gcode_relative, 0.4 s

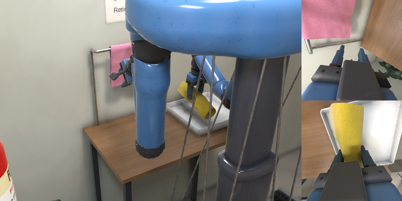R 540 -280 930, 9 0 -100, 4 -100 0, 53. L 524 115 1108, 77 0 -64, -64 -1 -77, 46. Base. Camera -696 639 1693, 78 -42 -46, -48 -88 0

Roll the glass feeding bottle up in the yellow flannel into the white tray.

T1 G91 G1 X1.8 Y12.9 Z-46.1 A-0.2 B4.2 C-0.5 S44.2
